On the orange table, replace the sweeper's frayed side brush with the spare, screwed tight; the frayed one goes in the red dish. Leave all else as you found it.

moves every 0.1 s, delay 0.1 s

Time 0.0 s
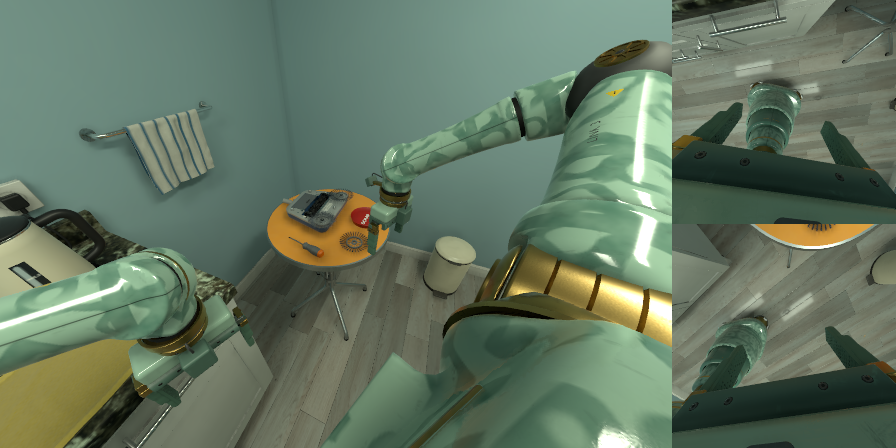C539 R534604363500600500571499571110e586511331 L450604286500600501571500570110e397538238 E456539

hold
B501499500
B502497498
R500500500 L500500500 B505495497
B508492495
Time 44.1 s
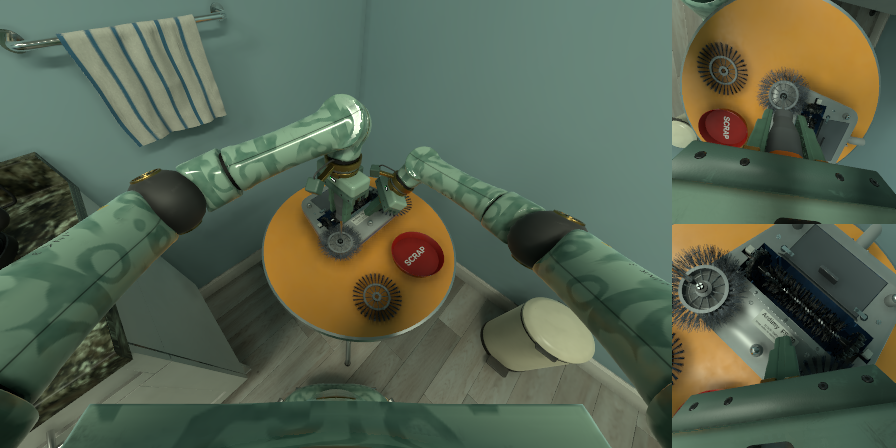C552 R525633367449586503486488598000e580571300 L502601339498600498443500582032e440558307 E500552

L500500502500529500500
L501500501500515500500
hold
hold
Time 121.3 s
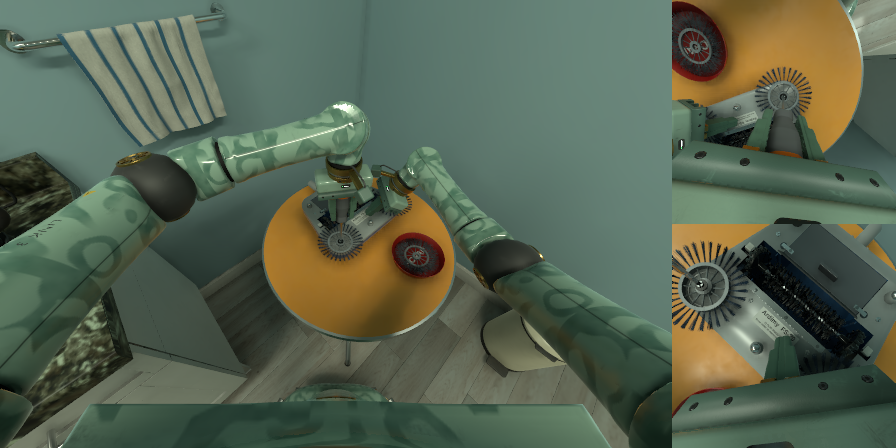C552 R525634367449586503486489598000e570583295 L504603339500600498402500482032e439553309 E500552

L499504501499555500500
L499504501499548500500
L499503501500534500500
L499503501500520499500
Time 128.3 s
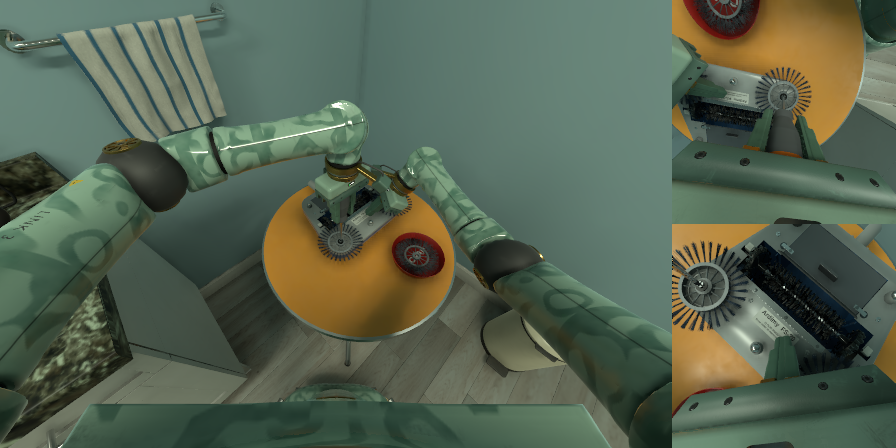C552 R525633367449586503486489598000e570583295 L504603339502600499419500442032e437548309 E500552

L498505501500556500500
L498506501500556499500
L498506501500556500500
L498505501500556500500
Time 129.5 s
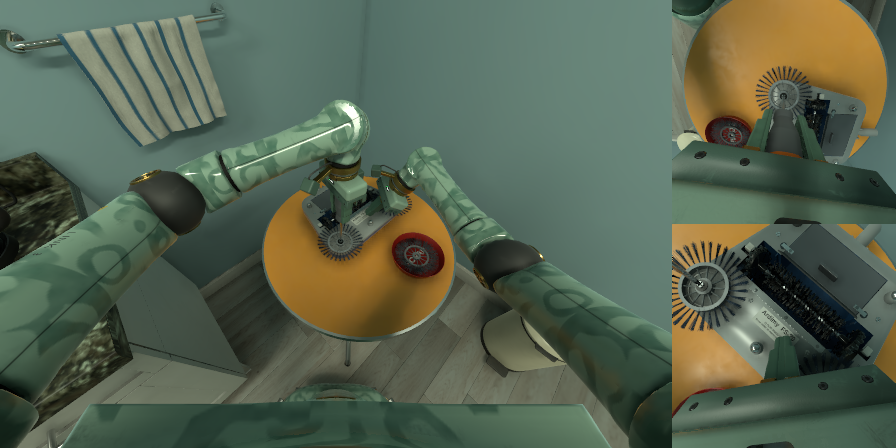C552 R525634367449586503486488598000e570583295 L503603340499600499447500585032e440559307 E500552

L499506502500520500500
L499505502500520500500
L499505502500520500500
L500506501500520500500
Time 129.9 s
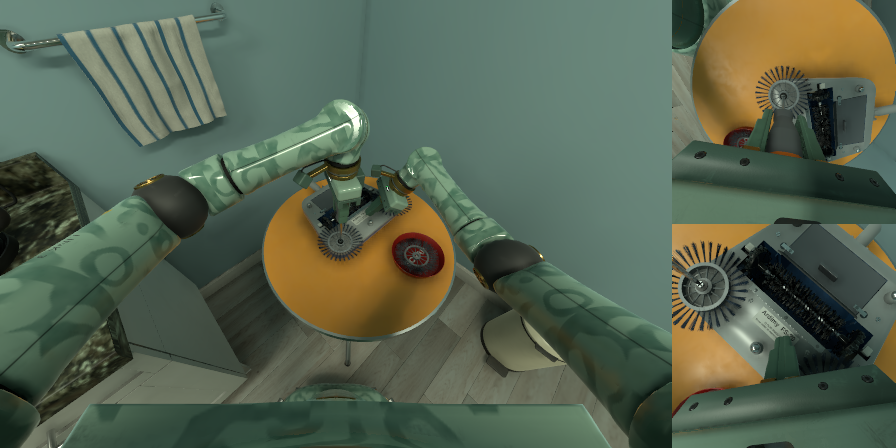C552 R525633367449586503486488598000e570583295 L502603340499600499475501597032e440560307 E500552

L500506501500520501500
L500506502500520500500
L500506502500520500500
L500505502500520500500
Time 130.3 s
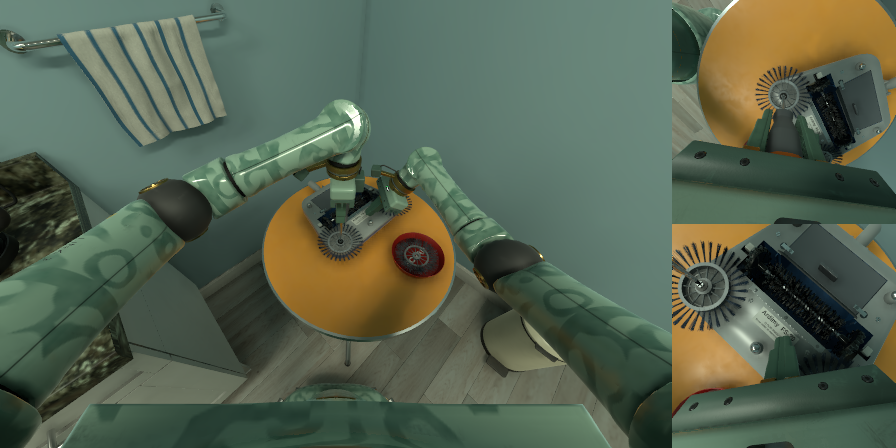C552 R525634367449586503486488598000e570583295 L502603340498600499503501600032e441562306 E500552

L500505501501520500500
L500505501501520500500
L500506502500515500500
L500506502500508500500
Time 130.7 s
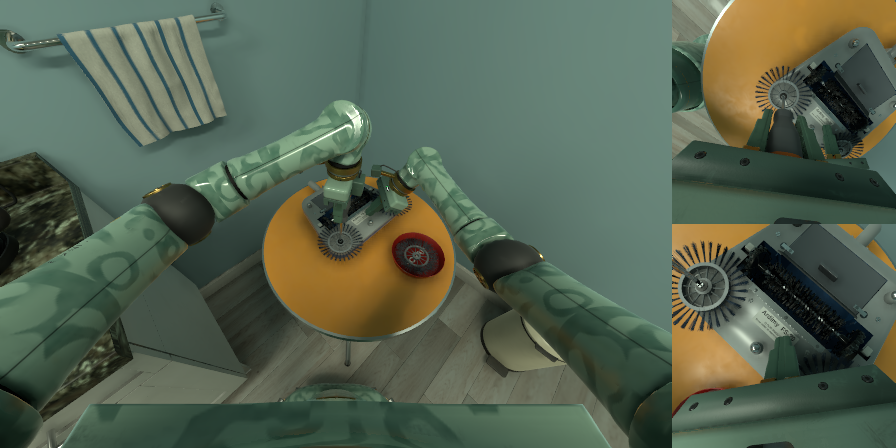C552 R525633367449586503486488598000e570583295 L503603340498600501530500595032e442563306 E500552

hold
hold
hold
L500492501
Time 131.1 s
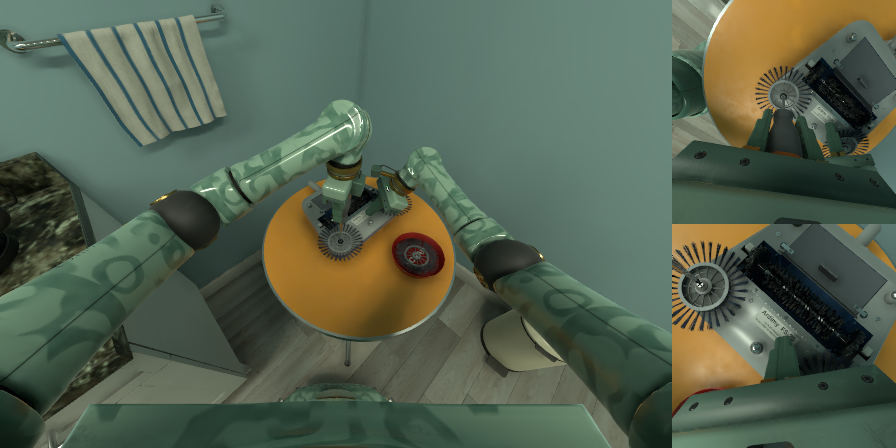C552 R525634367449586503486488598000e570583295 L503603341498600500534501594032e443566305 E500552

L500485501
L500486502
R500507499
hold
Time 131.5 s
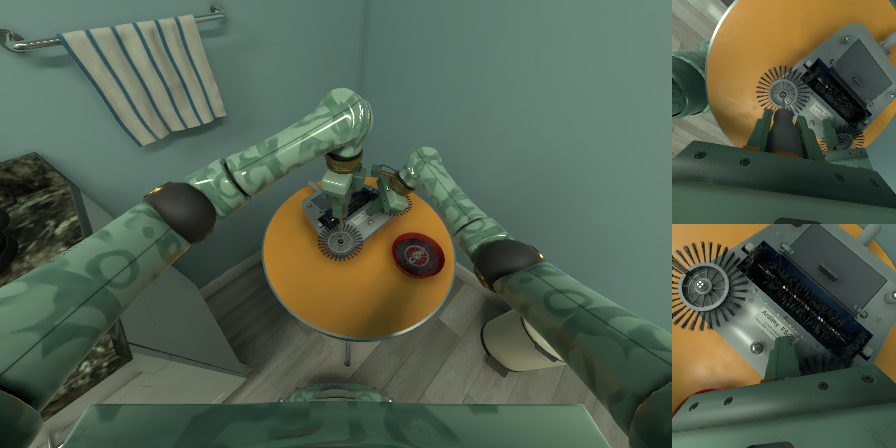C552 R525633367449586503486489598000e570583295 L503599340498600501534500594032e443563306 E500552

hold
L500500500
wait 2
L499506500500495499500
L499510500500487499500
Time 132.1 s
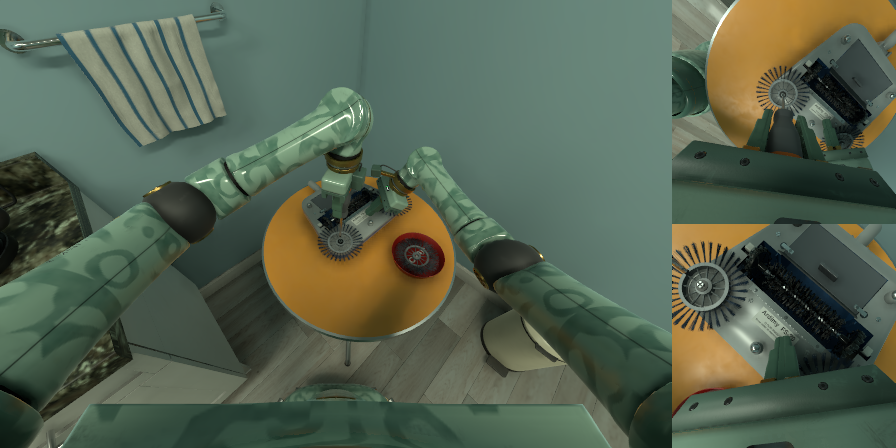C552 R525633367449586503486489598000e570583295 L503599340498600501533500594032e443562306 E500552

L499508500500469499500
L500503499500451500500
L500500498500442500500
L501500498500440500500
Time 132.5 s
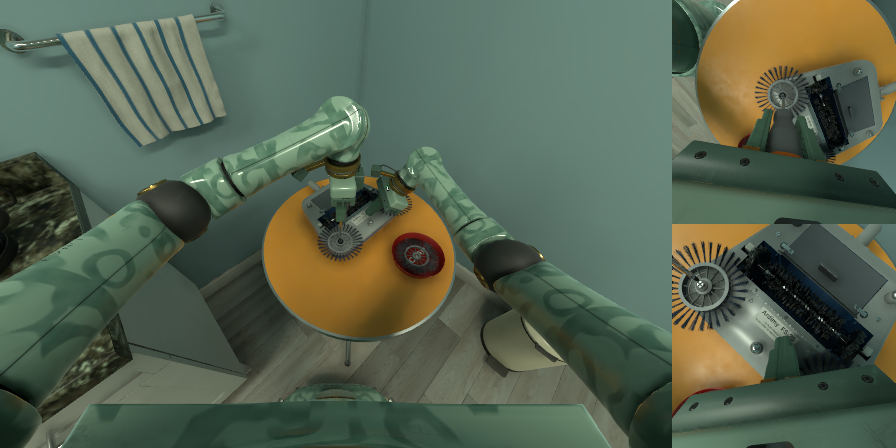C552 R525633367449586503486489598000e570583295 L502602340499600500482500598032e441562306 E500552

L501500499500440500500
L502500500500439500500e497489503
L502500499500439500500
L502500500500440500500
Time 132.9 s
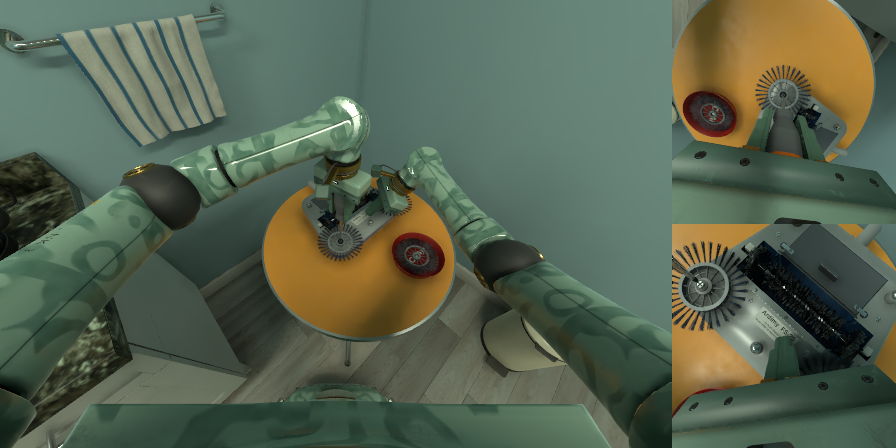C552 R525633367449586503486489598000e570583295 L503602339499600499420500559032e439556308 E500552

L502500500500440500500
L502500501500439500500
L502499501500439501500
L502499502500440501500
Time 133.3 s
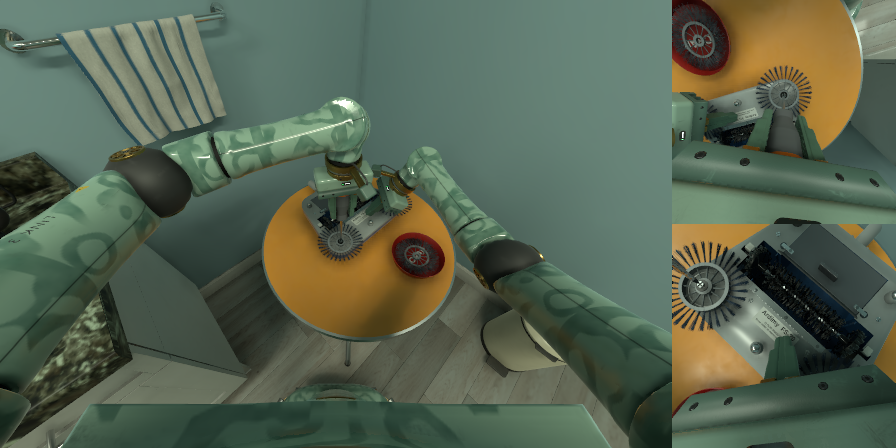C552 R525633367449586503486489598000e570583295 L504602339500600499403500477032e438551309 E500552

L502500502500440500500
L501500502500440500500
L501500503500439500500
L501500503500439500500
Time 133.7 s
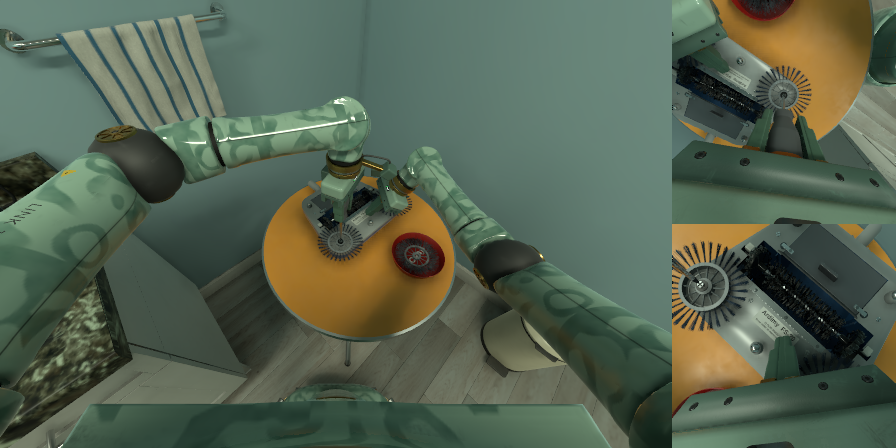C552 R525633367449586503486489598000e570583295 L504602340501600500454500411032e438544310 E500552

L500500503500440500500
L499499503500440500500
L499499502500440500500
L499500502500439500500
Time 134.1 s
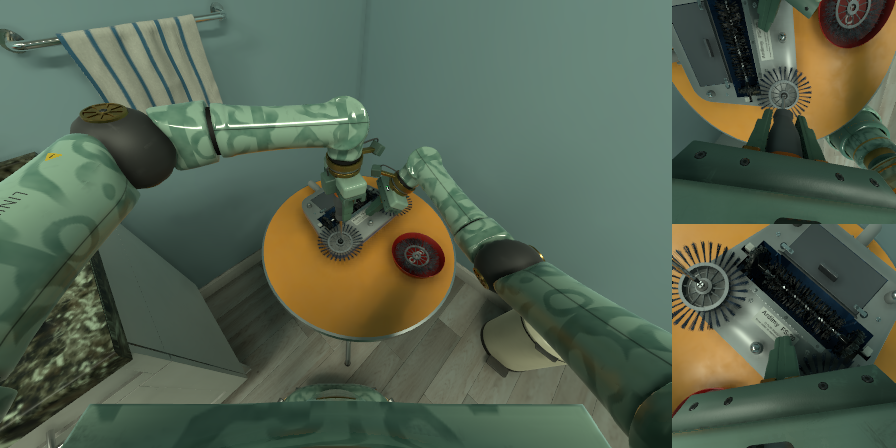C552 R525633367449586503486489598000e570583295 L504602341501600501548500412032e439538310 E500552

L498500502500439500500
L498499502500440500500
L498499501500440500500
L498500500500440500500
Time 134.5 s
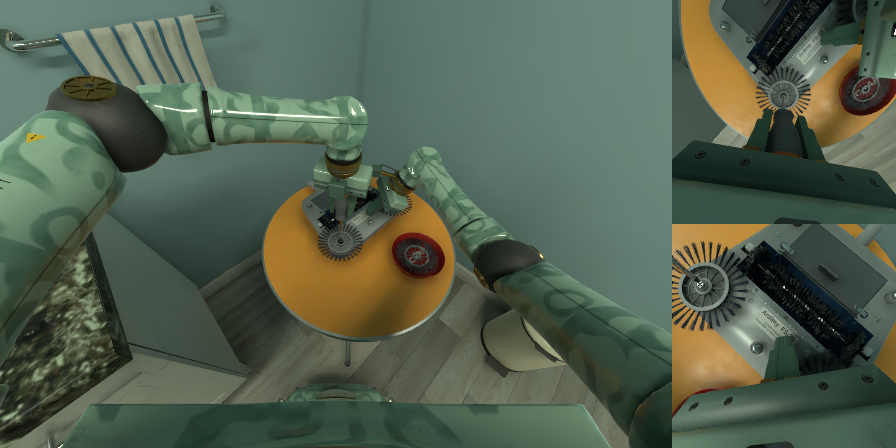C552 R525633367449586503486489598000e570583295 L504601341500600501595500469032e439532310 E500552

L498500500500439500500
L498500500500442500500
L499500500500455500500
L499500500500470500500
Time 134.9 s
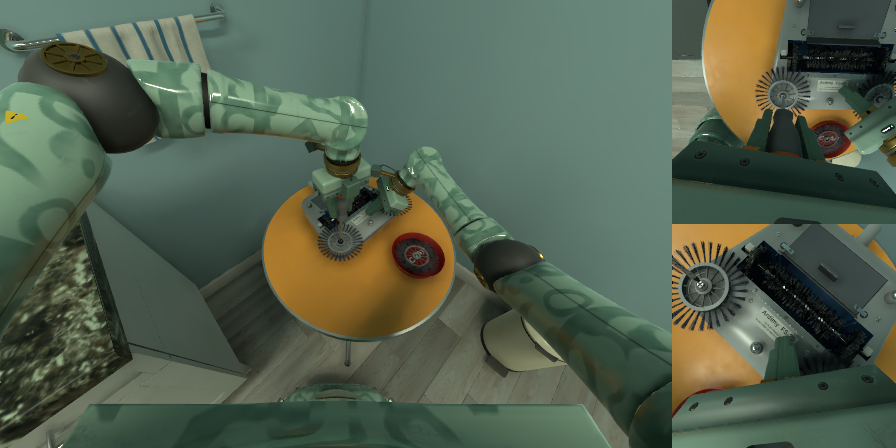C552 R525633367449586503486489598000e570583295 L503602341499600501585500552032e441525309 E500552

L499500500500485500500
hold
hold
hold
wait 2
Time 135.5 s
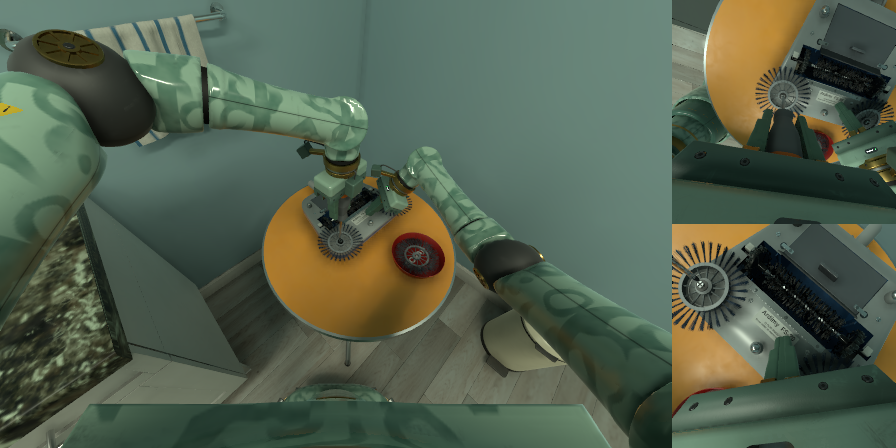C552 R525633367449586503486489598000e570583295 L502602341499600501568500573032e442523309 E500552

hold
L501500500
L501501499
L501502499
L501503500
L501505500
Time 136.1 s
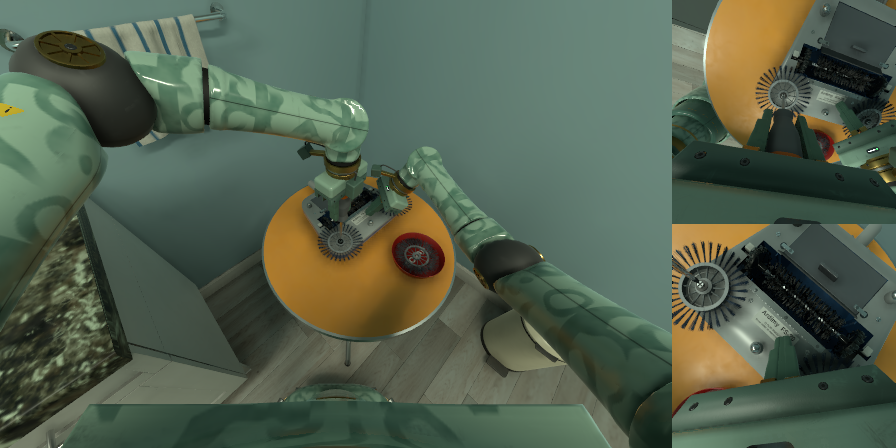C552 R525633367449586503486489598000e570583295 L503602340499600501568500573032e442523309 E500552

L500506500499502500500
L500504501499514500500
L500504501500528500500
L501504501500536500500
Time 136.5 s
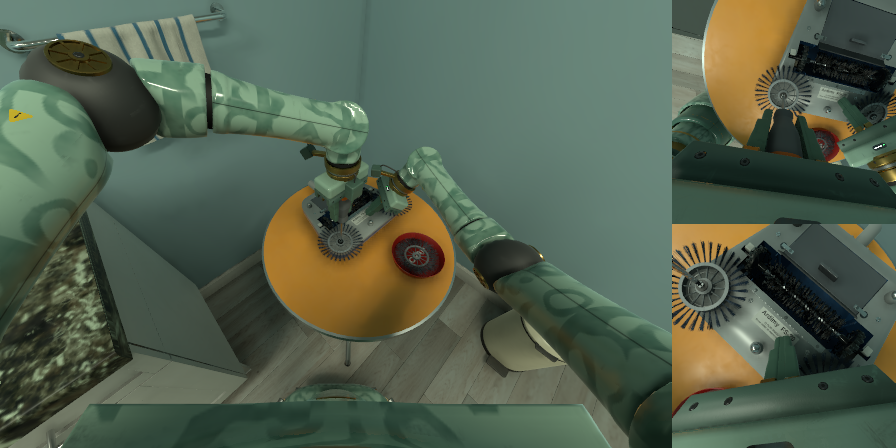C552 R525633367449586503486489598000e570583295 L503603340499600501577500564032e442525309 E500552

L500504501500535500500
L500504501499522500500
L500504501499510500500
L500500501500499500500
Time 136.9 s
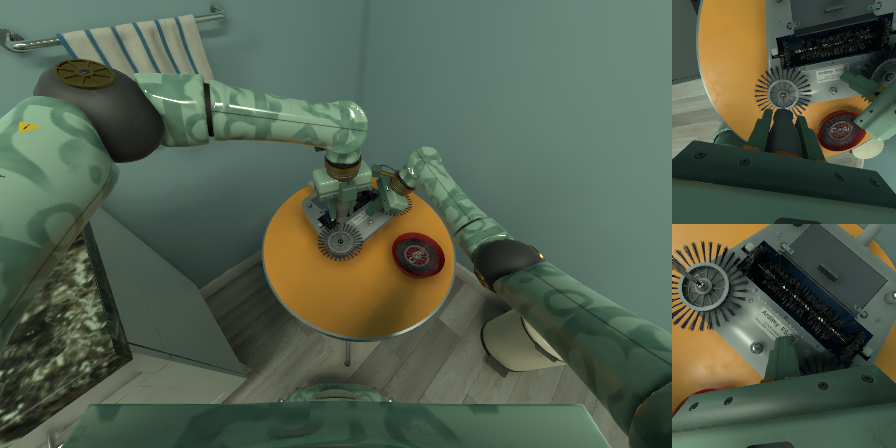C552 R525633367449586503486489598000e570583295 L503603341500600501595500531032e441528310 E500552

hold
hold
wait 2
L500496500
R500506499 L500490500
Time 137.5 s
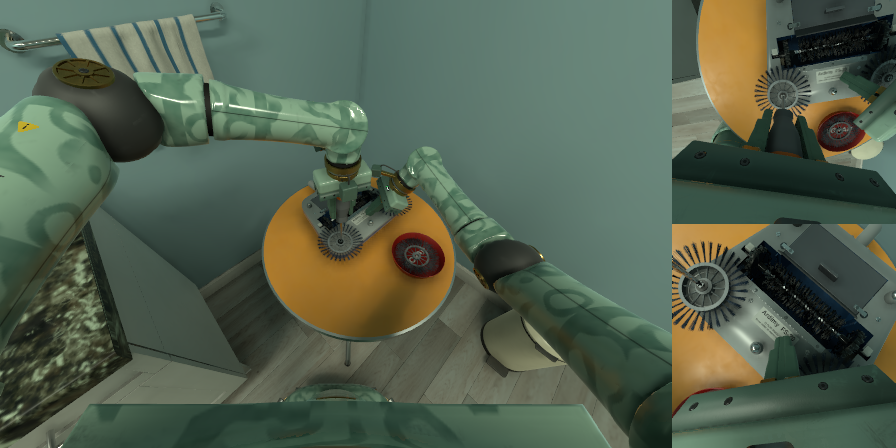C552 R525633367449586503486489598000e570583295 L503603341500600501594500533032e441528309 E500552

R500501499 L500481501
R500494499 L500477501500502500500
R500483499 L500483499501511499500
R500472498500499500510 L500490497501523498500
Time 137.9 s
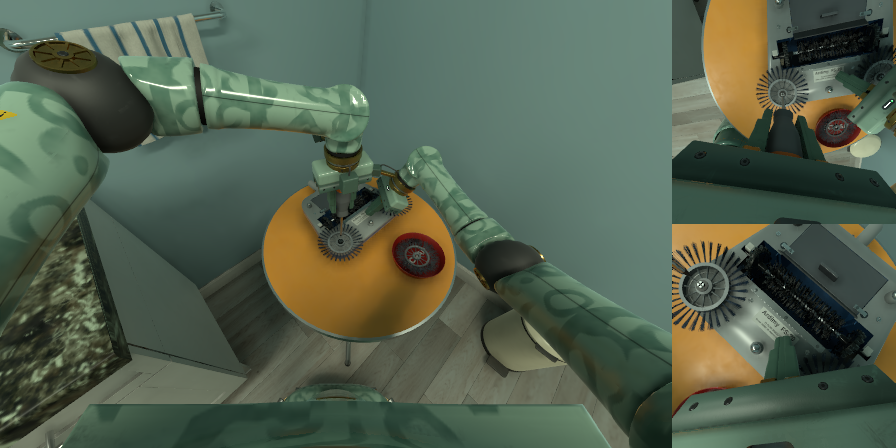C552 R525633366450586502486489598000e571583294 L503597340500600501595500532032e440524308 E500552

R503469492498497502508 L500495496502535498500
R506470485496495505506 L500495495503543498500
R507466478494492509500 L500495495505547497500
R504459472493490511509 L500494495505548497500
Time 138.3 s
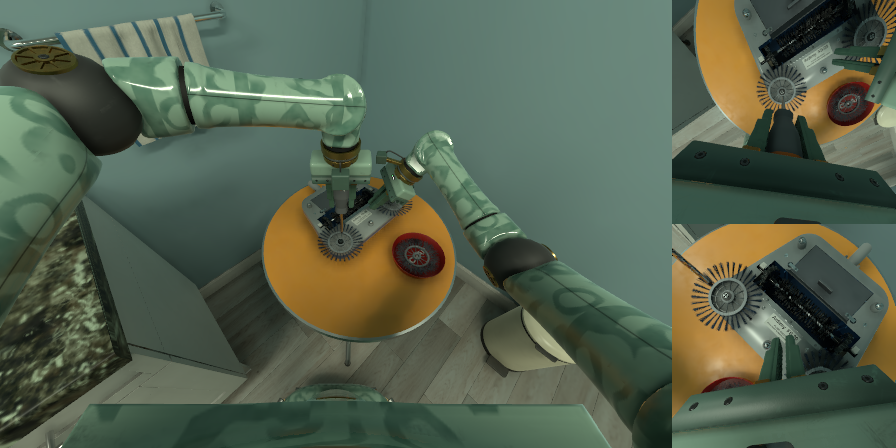C552 R526623364448586500484490598007e575582294 L503594340503600503600497496032e436526309 E500552

R500457470493489512500 L500495495506548498500
R496459469492489513509 L500495495507548499500
R492461469492489513500 L500495495507548499500
R487462469492489513509 L500495495508547500500
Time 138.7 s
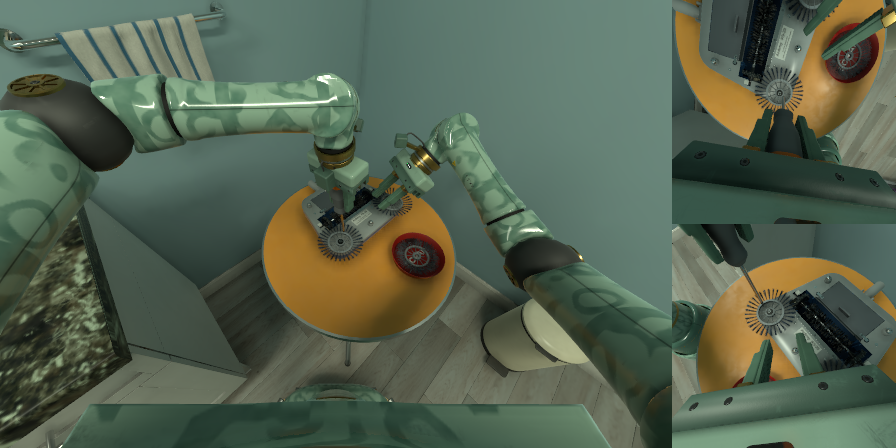C552 R526605352436575483470497595033e582580293 L503591337511599507568498427032e429532309 E500552

R481464469493490513500 L499495495509547500500
R478467470493490513506 L500496495509547500500
R478472474493491512500 L500496495510547500500
R480479480495493510500 L500496495511547501500
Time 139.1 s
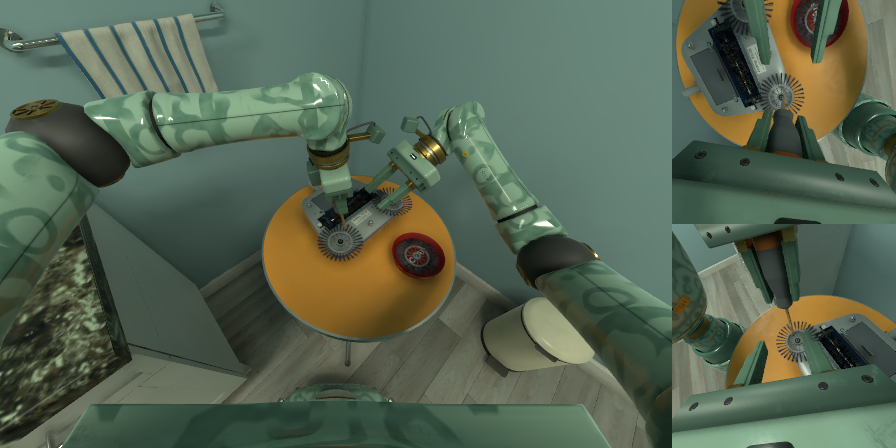C552 R520590339427560467458499591048e585579293 L503589336517598510507509401032e425538308 E500552

R487488488497496506500 L500496495512547501500
L500496495512547502500
L500496495513546502500
L500497495514546502500
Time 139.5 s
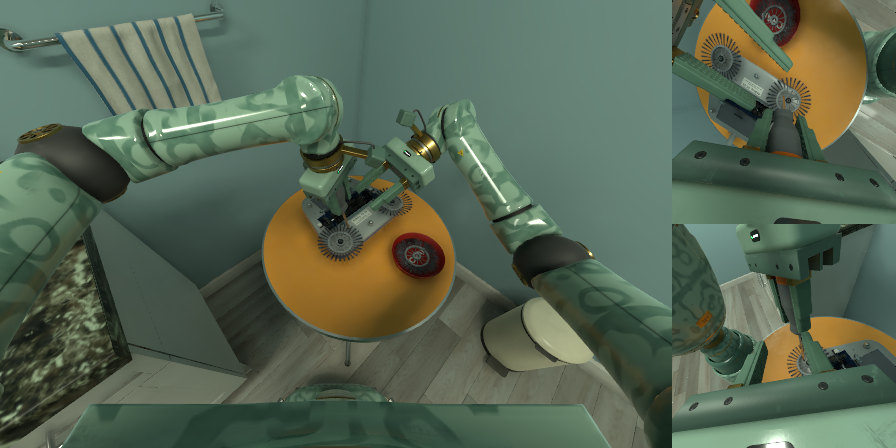C552 R514584334425552459452500588048e584579294 L503588334522597513451522416032e421543307 E500552

L500497495515546502500
L500497495515546503500
L500497495516545504500
L500498495517545504500
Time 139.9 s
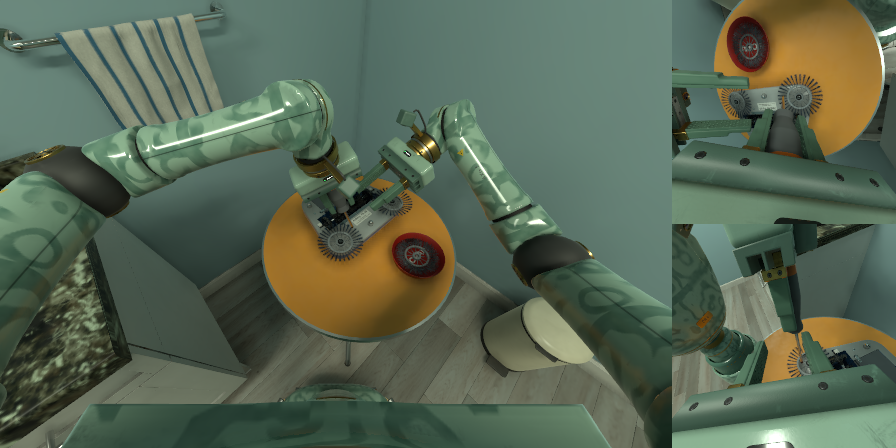C552 R514584334425552459452500588048e584579294 L503587332529594516408532478032e418549306 E500552

L500498495518545504500
L500498494518545504500
L500498494519544504500
L500498495519543505500
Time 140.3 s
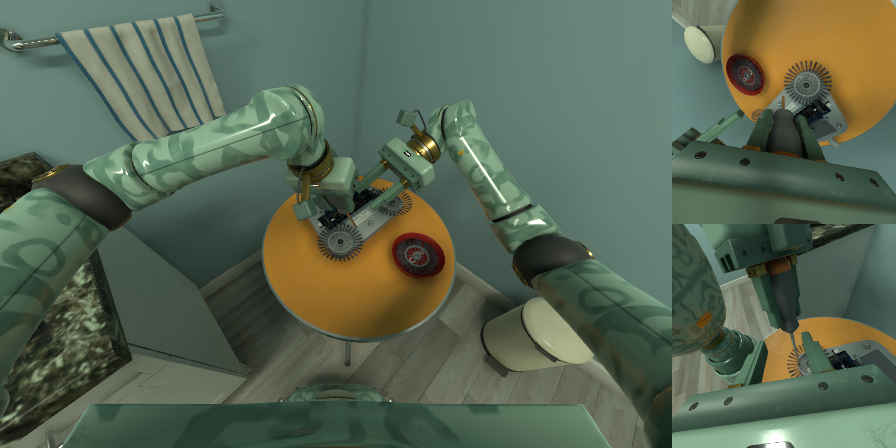C552 R514584334425552459452500588048e584579294 L503586330534592519411525537032e416555304 E500552

L500498496517537505500e497513495
L500498497513528504500
L500499497507516502500
hold
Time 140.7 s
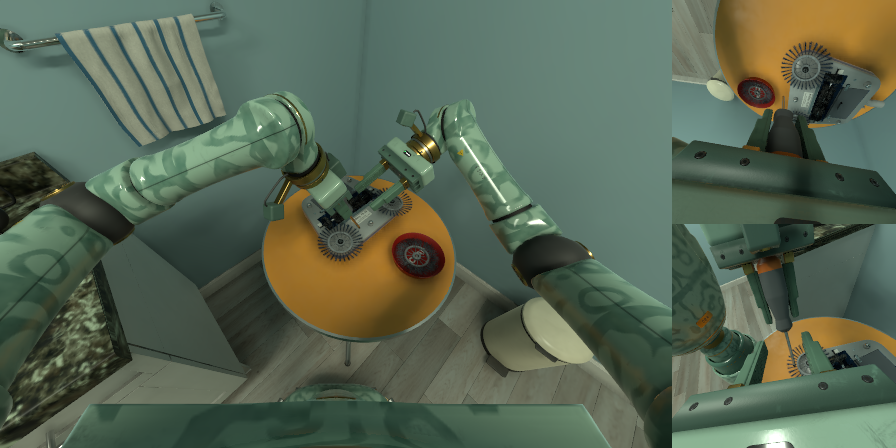C552 R514585334425552459452500588048e584579294 L503585329539590522445504583032e415560302 E500552

L500500499501501500500
hold
hold
hold
